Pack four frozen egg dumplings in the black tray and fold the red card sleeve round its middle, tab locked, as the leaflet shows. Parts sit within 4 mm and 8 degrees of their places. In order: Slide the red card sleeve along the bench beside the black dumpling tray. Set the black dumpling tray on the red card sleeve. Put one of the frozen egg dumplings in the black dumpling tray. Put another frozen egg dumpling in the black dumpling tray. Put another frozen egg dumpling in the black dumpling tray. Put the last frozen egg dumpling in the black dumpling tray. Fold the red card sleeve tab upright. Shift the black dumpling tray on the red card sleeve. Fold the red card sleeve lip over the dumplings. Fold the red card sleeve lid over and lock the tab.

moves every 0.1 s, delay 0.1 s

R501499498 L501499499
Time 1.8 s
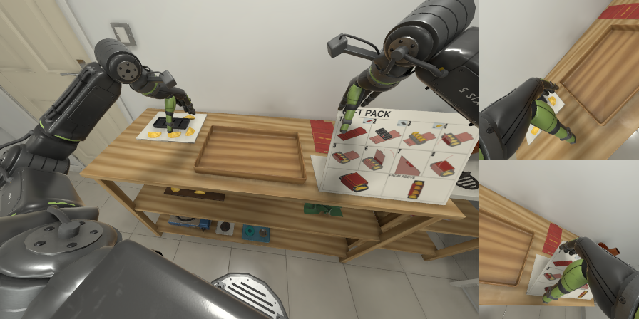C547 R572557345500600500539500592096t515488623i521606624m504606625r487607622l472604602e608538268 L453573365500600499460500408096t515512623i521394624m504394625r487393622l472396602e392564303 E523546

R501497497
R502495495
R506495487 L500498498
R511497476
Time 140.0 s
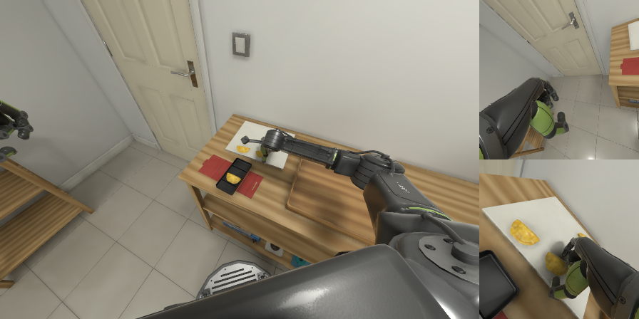C550 R530644378500600500512500599029t516516607i516578607m506544574r490540566l479539559e590585309 L398553302500600500524500403015t517474607i518432608m506457574r490460566l478461560e375519209 E486550

R500504499
R501504500
R501504500
R501499499
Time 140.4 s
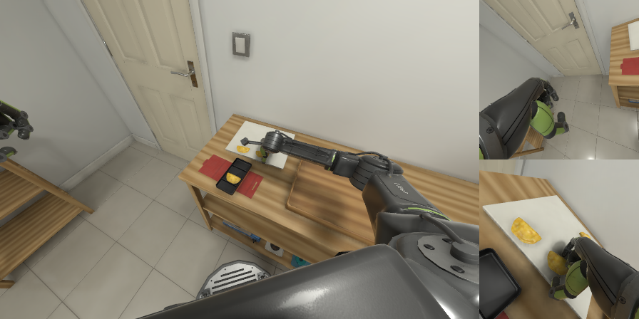C550 R530646378500600500512500599029t515517607i516578607m506544574r490540566l479539559e590585310 L398553302500600500524500403015t517474607i518432608m506457574r490460566l478461560e375519209 E486550

hold
hold
hold
hold
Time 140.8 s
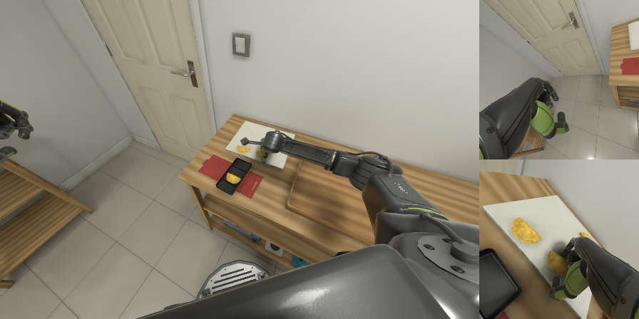C550 R530646377500600500512500599029t516516607i516578607m506544574r490540566l479539559e590585309 L398553302500600500524500403015t517474607i518432608m506457574r490460566l478461560e375519209 E486550

hold
Rt501510500i501490501
Rt502512500i502488501
Ri502488500
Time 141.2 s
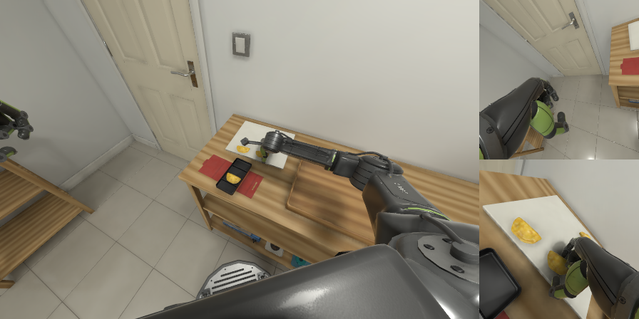C550 R530645378500600500512500599019t516523607i517570608m506544574r490540566l479539559e590585309 L398553302500600500524500403015t517474607i518432608m506457574r490460566l478461560e375519209 E486550

Rt501505500i500498500
R501500499t499496499i500498499m500500499
Rt499498498i500497498m500500497r500500497l500500498
hold
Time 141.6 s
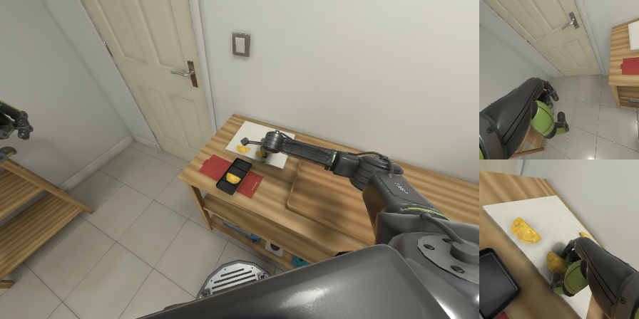C550 R530646377500600500512500599019t516522607i517568608m506544573r490540565l479539559e590585309 L398553302500600500524500403015t517474607i518432608m506457574r490460566l478461560e375519209 E486550

Rt500503499i500496499m500500497r500500497l501500497
Rt501504499m500500497r500500497
R501494500m500500497l501501498
R501485500t501504499i501495499m500500497r500500497l500500498
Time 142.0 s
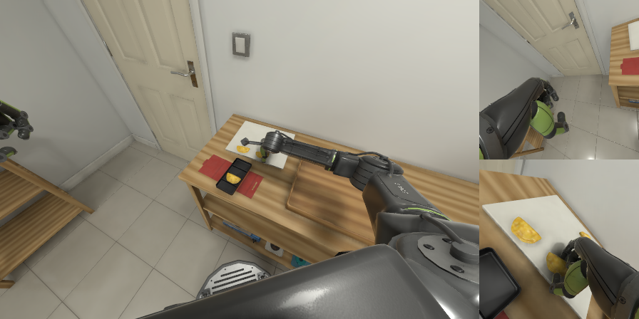C550 R530645378500600500512500599017t517524606i517568608m506544569r490540561l479539556e590585309 L398553302500600500524500403015t517474607i518432608m506457574r490460566l478461560e375519209 E486550

R500477499t500503499m500500497l500500498
R499473498m500500497r500501497l500500498
R497475496500502500500
R491483492501504500500
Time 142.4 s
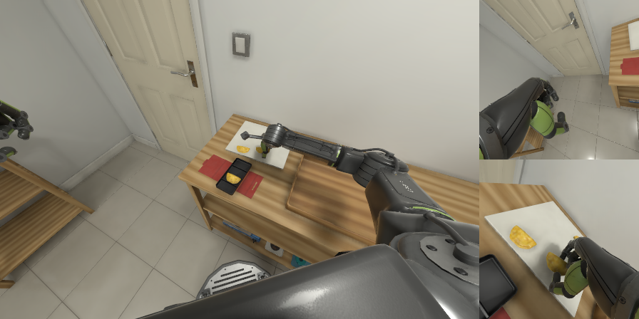C550 R530635377500600500513500599016t517525606i518567608m506544566r490541558l479540553e591582310 L398553302500600500524500403015t517474607i518432608m506457574r490460566l478461560e375519209 E486550

R481493484500507500500m500501499r500501499l500501499
R471497476500510500500
R464499469500513500500e470511509
R460500466500515500500e462512510
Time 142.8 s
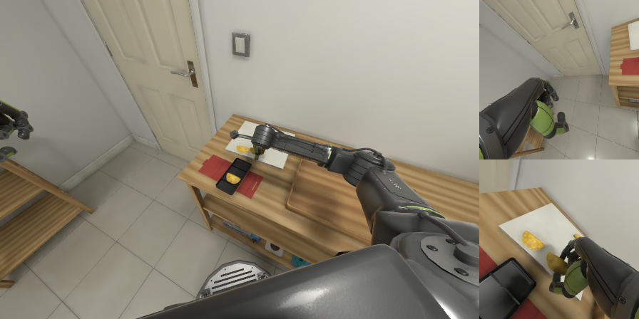C550 R518633368500600501527499596015t517525606i518566608m506545565r490542558l478541552e583585313 L398553302500600500524500403015t517474607i518432608m506457574r490460566l478461560e375519209 E486550

R459499466500515500500e457514508
R463501469500514500500e458514504
R471505475500511500500
R482513484499507500500
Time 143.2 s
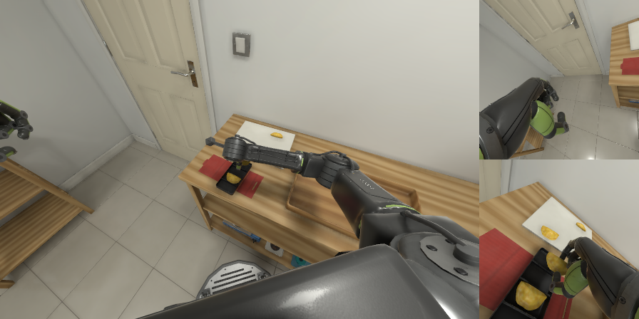C550 R503634355500600501546499589015t517525606i518566608m506545565r490542558l478541552e566591315 L398553302500600500524500403015t517474607i518432608m506457574r490460566l478461560e376519209 E486550

R491516491499504500500
R498513496
R500508499
hold
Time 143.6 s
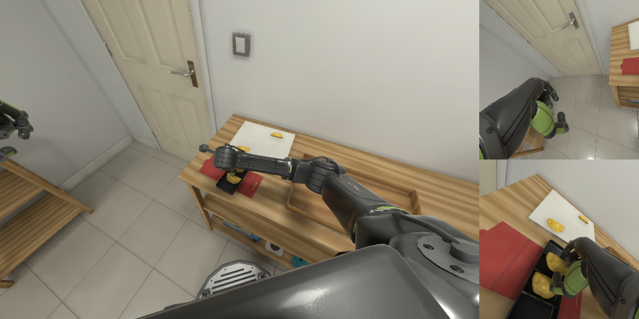C550 R500640353500600501549499587015t517525606i518566608m506545565r490542558l478541552e562594313 L398553302500600500524500403015t517474607i518432608m506457574r490460566l478461560e375519209 E486550

hold
hold
R502500500
R503501501
R503503502
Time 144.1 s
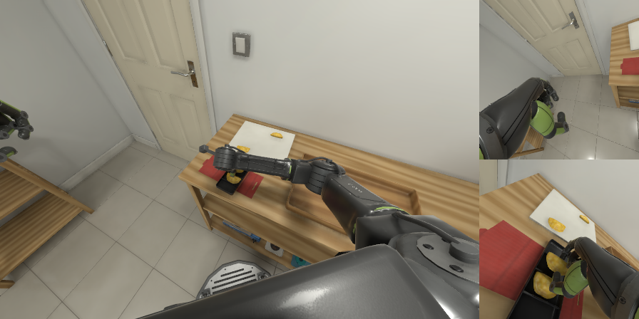C550 R500641353500600501549499587015t517525606i518566608m506545565r490542558l478541552e563594313 L398553302500600500524500403015t517474607i518432608m506457574r490460566l478461560e375519209 E486550

R502504501
R501504499
R501504499
R501504499
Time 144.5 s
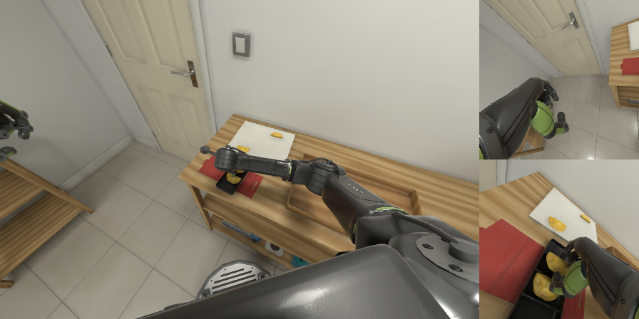C550 R500643353500600500549499587015t517525606i518566608m506545565r490542558l478541552e563595313 L398553302500600500524500403015t517474607i518432608m506457574r490460566l478461560e375519209 E486550

R501504500
R501499499
hold
hold
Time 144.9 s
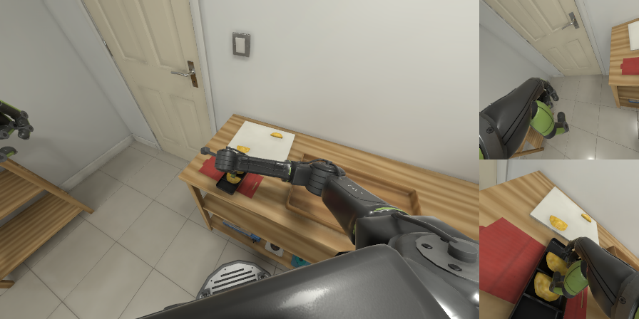C550 R500643353500600500549500587015t517525606i518566608m506545565r490542558l478541552e563595313 L398553302500600500524500403015t517474607i518432608m506457574r490460566l478461560e375519209 E486550

hold
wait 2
R501498500t499501500
Ri500498499
Rt500499500i500501500
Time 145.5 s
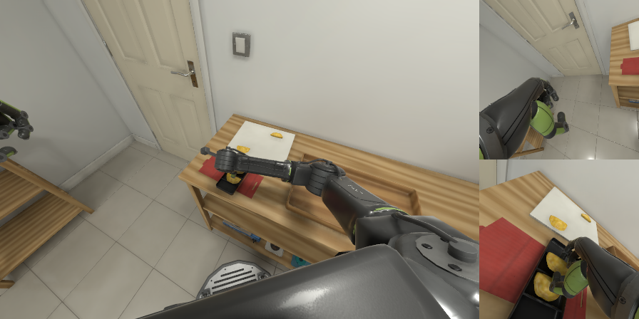C550 R500643353500600500549499587015t517525606i518566608m506545565r490542558l478541552e563595313 L398553302500600500524500403015t517474607i518432608m506457574r490460566l478461560e375519209 E486550

Rt500497500i500503500
Rt500495500i500505500
Rt499494500i499507500m500499504r500500502l500499502
Rt500497500i499505500m500500506r500500504l501498503
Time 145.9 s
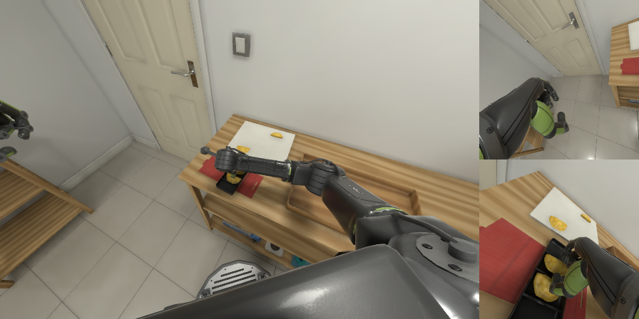C550 R500643353500600501549499587021t517522607i517570608m506545565r490542558l478541552e563595313 L398553302500600500524500403015t517474607i518432608m506457574r490460566l478461560e375519209 E486550

Ri499502500m500499507r500499503l500499505
Rt500501500m500500505
Rm500499503r500500502l500500503
R501497499m500500502r500500502
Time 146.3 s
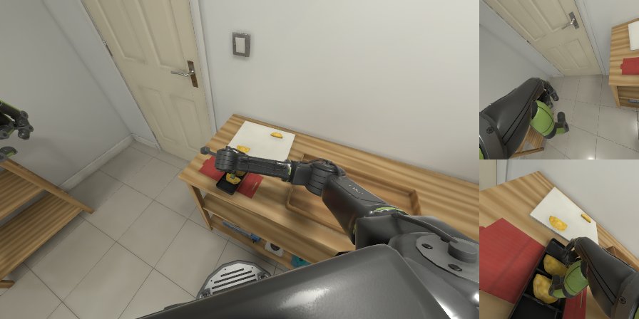C550 R500643353500600500549499587024t517520607i516574608m506544572r490541561l478539557e563595313 L398553302500600500524500403015t517474607i518432608m506457574r490460566l478461560e375519209 E486550

R501489499l501500502
R501481500t500497500i500504499r500500502
R501478500t500496500r500500502
R502480502r500500502
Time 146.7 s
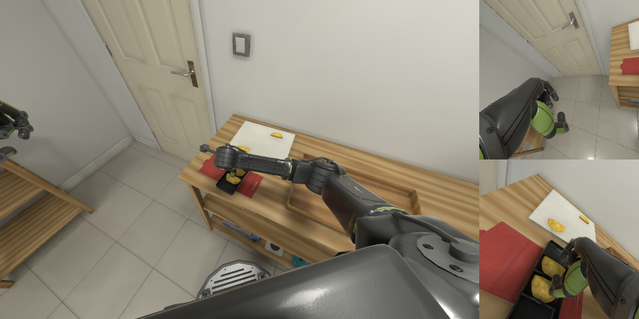C550 R500638354500600501549499587026t516519607i516575607m506544574r490541564l479539559e563593314 L398553302500600500524500403015t517474607i518432608m506457574r490460566l478461560e375519209 E486550

R504486512500497500500i500501500
R506494522500494500500r500499501
R509498536500492501500r500499501
R511499546500490501500e508485507
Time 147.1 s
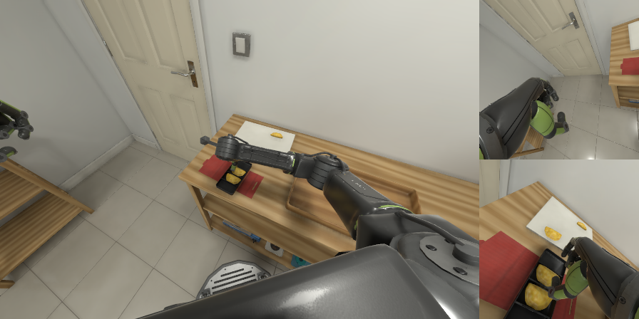C550 R502633360500600500544500590029t517516607i516577607m506544574r490540565l479539559e565590316 L398553302500600500524500403015t517474607i518432608m506457574r490460566l478461560e375519209 E486550

R512499549500489500500e506484508
R511499545501490500500e502487507
R508504533501492501500
R505508520501495501500
